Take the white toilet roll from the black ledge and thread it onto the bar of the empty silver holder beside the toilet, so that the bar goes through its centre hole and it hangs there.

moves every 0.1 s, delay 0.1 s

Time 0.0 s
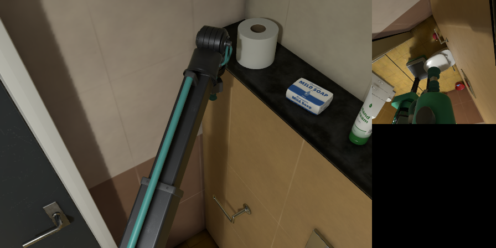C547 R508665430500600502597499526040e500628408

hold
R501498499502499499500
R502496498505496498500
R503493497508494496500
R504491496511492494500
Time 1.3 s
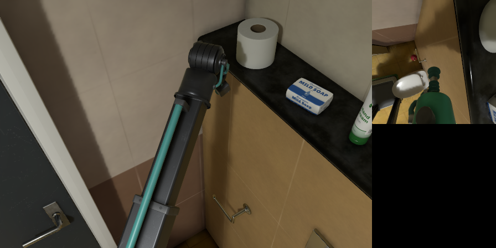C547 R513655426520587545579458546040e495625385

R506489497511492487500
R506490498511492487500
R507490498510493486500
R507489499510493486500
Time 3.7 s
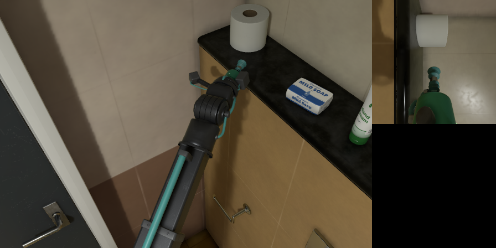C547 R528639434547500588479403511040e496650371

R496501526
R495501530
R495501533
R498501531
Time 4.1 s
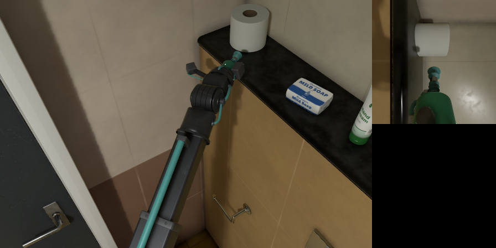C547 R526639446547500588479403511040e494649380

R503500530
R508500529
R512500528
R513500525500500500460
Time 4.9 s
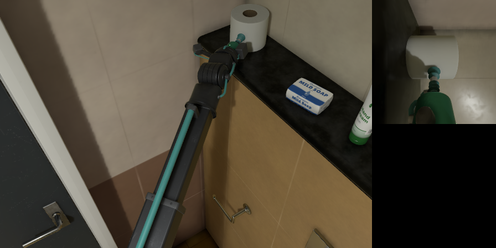C547 R531640466547500588479403511040e499649401

R502499504
hold
R499496499
R498491496
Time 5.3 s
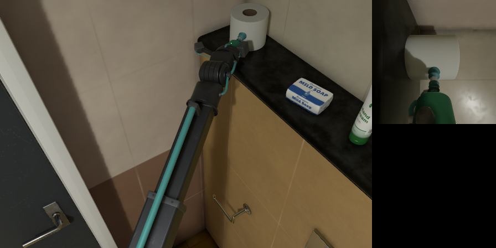C547 R532640467547500588479403511000e500649403

R496485494
R495480491
R493478488
R492478485
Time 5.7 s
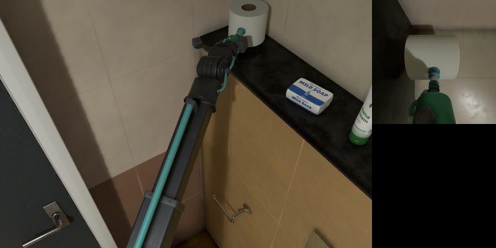C547 R530633464547500588479403511000e499643401

R489482482
R488487479
R490492481
R492495485
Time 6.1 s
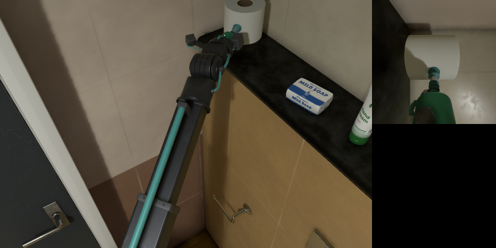C547 R526626456547500588479403511000e495637394

R496498493
R499499498
hold
hold
R492499497499500500500
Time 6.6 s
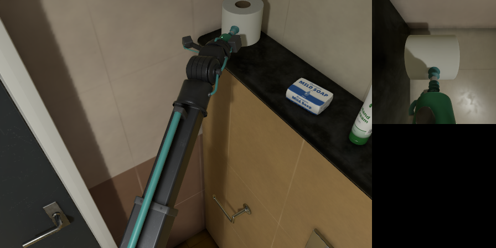C547 R524625453547500588479403511000e493636390

R482498493498500501500
R470495489496500503500
R462493485493500504500
R455492483489500506500
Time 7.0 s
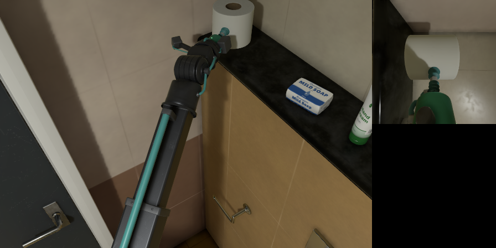C547 R515624450547506588482403516000e487634387

R452493483487500507500
R451501484486500508500
R454511485485500508500
R464526490484501507500
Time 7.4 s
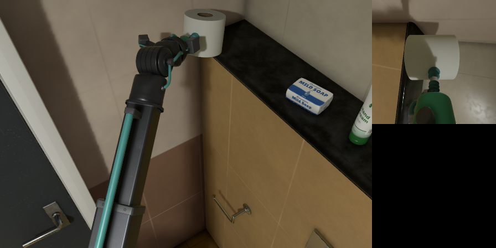C547 R497623443546525585491406533000e470623381

R475539496483501506500
R486548501483500505500
R494552504483499503500
R498553505484499501500
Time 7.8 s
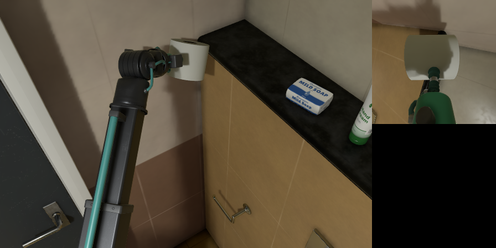C547 R486638440544549575499417555000e460627382

R499553505486498499500
R499552505489498497500
R499552504491498496500
R499551503492497496500
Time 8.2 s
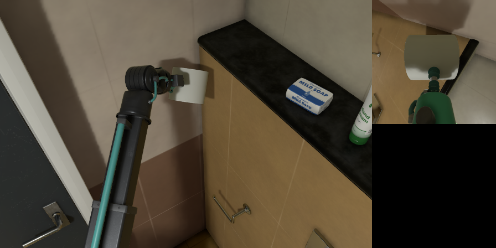C547 R485661442543563564496430572000e460641389

R499552503493497495500
R499552503493497495500
R498552503493497494500
R498553503493497494500
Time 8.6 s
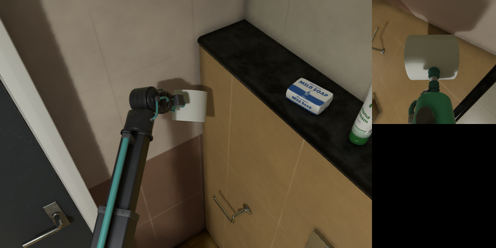C547 R485684443546567558488439579000e458660392

R498553503494497493500
R498553503494496493500
R497552503494496493500
R497551503493496493500
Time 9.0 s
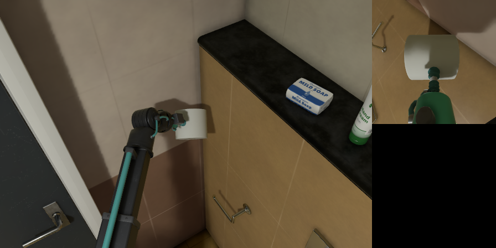C547 R484710445551567554477450584000e455680394

R498553503492496492500
R498553503491496491500
R497552503491496491500
R497552503490495491500
